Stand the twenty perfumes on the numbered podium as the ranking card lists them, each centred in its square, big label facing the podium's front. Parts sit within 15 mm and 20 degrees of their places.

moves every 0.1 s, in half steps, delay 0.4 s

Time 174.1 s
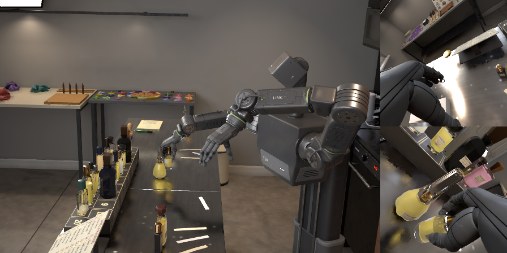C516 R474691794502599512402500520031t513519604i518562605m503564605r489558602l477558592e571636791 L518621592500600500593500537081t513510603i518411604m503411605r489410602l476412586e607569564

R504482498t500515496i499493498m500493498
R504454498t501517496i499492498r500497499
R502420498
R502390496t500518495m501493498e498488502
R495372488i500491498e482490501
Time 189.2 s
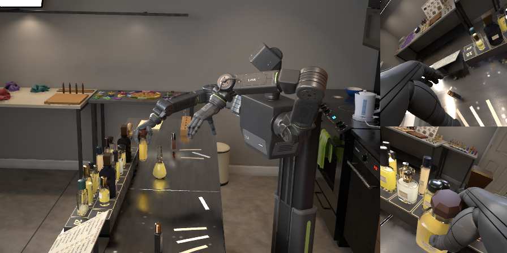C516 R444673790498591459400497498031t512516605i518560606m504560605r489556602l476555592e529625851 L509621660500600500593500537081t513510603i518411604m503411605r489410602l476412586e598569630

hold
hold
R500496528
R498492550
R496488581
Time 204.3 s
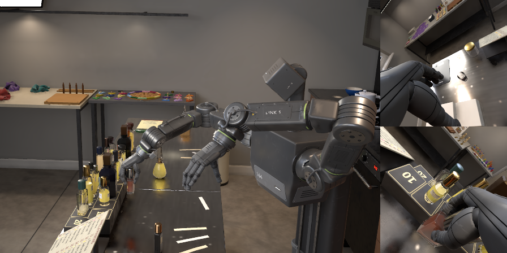C516 R440679681500600500400500492020t513523604i518557605m504556605r490556602l477554592e516623736 L506621548500600500593500537081t513510603i518411604m503411605r489410602l476412586e594568520

R400500445
R380502477500504500500
R371504495
R372514505
R382528506498502504500
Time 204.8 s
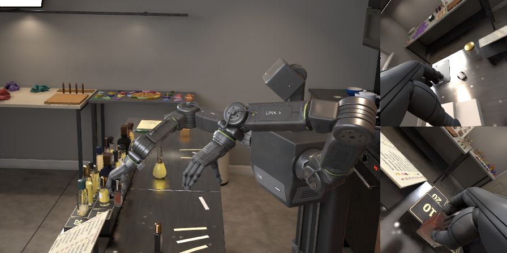C516 R430679655500600500400500494020t513523604i518557605m504556605r490556602l477554592e497619717 L506621548500600500593500537081t513510603i518411604m503411605r489410602l476412586e594568520

R408546507500502504500
R436560507t503524491m500492497r500496498e478544421
R464562507
R484552505
R496540506t501525490
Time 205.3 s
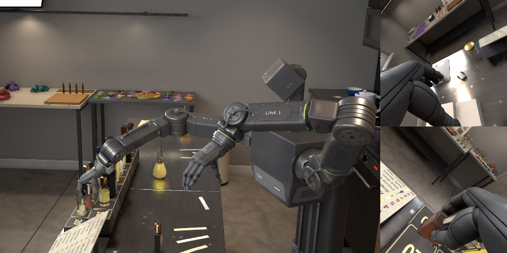C516 R403682652501600500400501495020t513523604i518557605m504556605r490556602l477554592e486622698 L506621548500600500593500537081t513510603i518411604m503411605r489410602l476412586e594568520

R500528504t500520493i500490497m500494498r500498500
R502516504t500507498i500497499m500498499r500499500
R502508502t500499500i500501500m500501500r500501500l500501500
Rt500499500i500501500m500501500l500502500
Rt500498500i500501500m500502500r500502500l500503500
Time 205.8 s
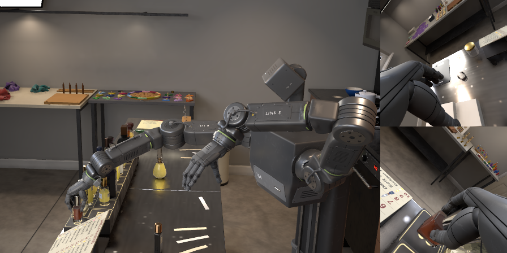C516 R394694652500600500400500496020t514523604i518557605m504556605r490554601l477554592e483630687 L506621548500600500593500537081t513510603i518411604m503411605r489410602l476412586e594568520

Rt500498500i500502500m500502500r500503500l500503500
Rt500494500i500505500m500505500r500506500l500507500
Rt499492500i500507500m500507500r500508500l500512500
Ri500505500l500509499
Rt499497500i500502500r500504500l500505499
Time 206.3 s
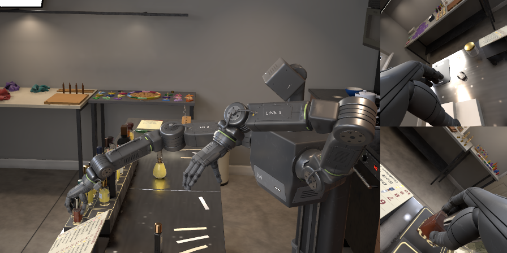C516 R394697652500600500400500496025t514521604i518559605m503558605r490556601l477556592e483632686 L506621548500600500593500537081t513510603i518411604m503411605r489410602l476412586e594568520

R506496502
R506496504
hold
hold
hold
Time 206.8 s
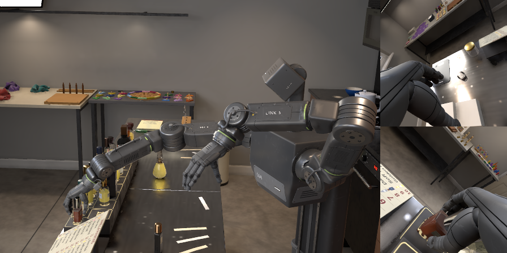C516 R394697652500600500400500496039t513513604i518566605m503565605r490565602l477567592e483632686 L506621548500600500593500537081t513510603i518411604m503411605r489410602l476412586e594568520

hold
R504470500
R504438500t499498500i500502500m500503500r500503501l500502500
R504400502t499492500i500508500m500508500r500508501l500508500
R507380508t500487500i500513500m500513500r500513500l500511499e504440524 Le494500500
R518376529498502500500t500484500i500516500m500516500r500515500l500512496
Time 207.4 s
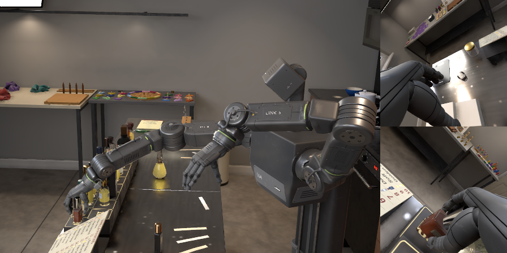C516 R394697653500600500400500496040t513513604i518566605m503565605r490566602l477568591e483631687 L506621548500600500593500537081t513510603i518411604m503411605r489410602l476412586e594568520

R532384554496506500500t500487500i500512500m500513500r500512500l500509496
R544400579494514502500r500508500
R553412594492522505500l500504498
R558420604490528507500
R558422606488530507500
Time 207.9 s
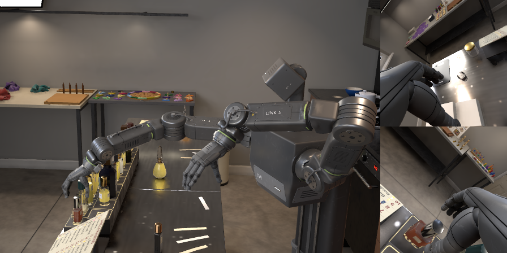C516 R395678654499600500400499496066t513500605i518580606m503579605r490579602l476579590e484622692 L506621548500600500593500537081t513510603i518411604m503411605r489410602l476412586e594568520

R558424604488530507500
R558426604488530507500
R562444610488532507500
R564466616486534507500
R567494620486536507500
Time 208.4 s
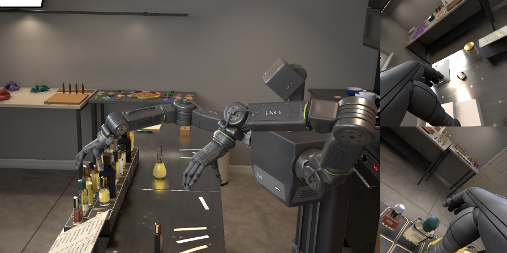C516 R405658673495600494401496512080t512493604i518586605m503586605r490587602l476586587e495614714 L506621548500600500593500537081t513510603i518411604m503411605r489410602l476412586e594568519

R567512622486536507500
R567524622486536507500
R569528621486536507500
R569528619487536509500
R569528619487536509500e593542535
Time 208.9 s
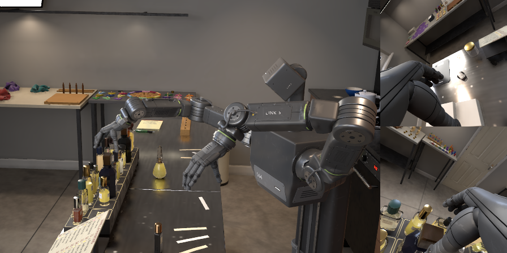C516 R417648697487598487407492536080t512493604i518586605m503586605r490587602l477586587e511617732 L506621548500600500593500537081t513510603i518411604m503411605r489410602l476412586e594568519

R569528619487536509500e590544530
R569530617486536507500e586546522
R567530618486536507500
R567530618488536507500
R567528620489536509500
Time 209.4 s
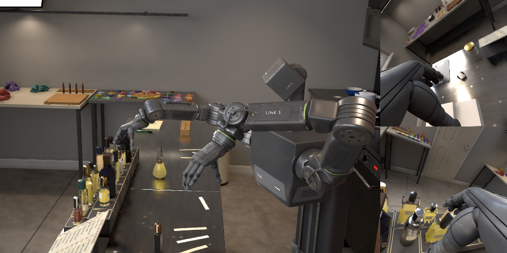C516 R431654723476595482420491560080t512493604i518586605m503586605r490587602l477586587e531625744 L506621548500600500593500537081t513510603i518411604m503411605r489410602l476412586e594568519

R569528619489536509500e572532503
R569528619487536509500e564530499
R569528617487534509500e556530496
R567528618489532509500e548526495
R564528614490528507500e538520495
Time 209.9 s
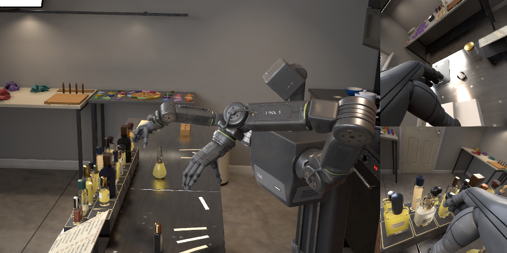C516 R445660749465592480440494580080t512493604i518586605m503586605r490587602l477586587e549634747 L506621548500600500593500537081t513510603i518411604m503411605r489410602l476412586e594568519

R557524598494520504500e530516496
R546516577
R529508546
hold
hold
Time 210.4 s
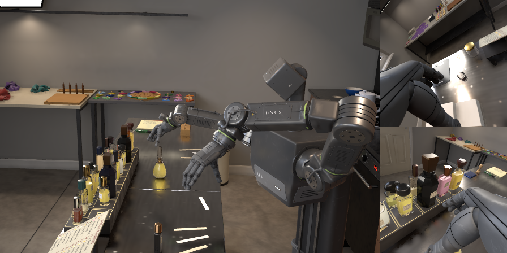C516 R458667775455587481461500592080t512493604i518586605m503586605r490587602l477586587e561640746 L506621548500600500593500537081t513510603i518411604m503411605r489410602l476412586e594568520

R502498500
hold
R502502500
R502524498
R502552498
R504580498
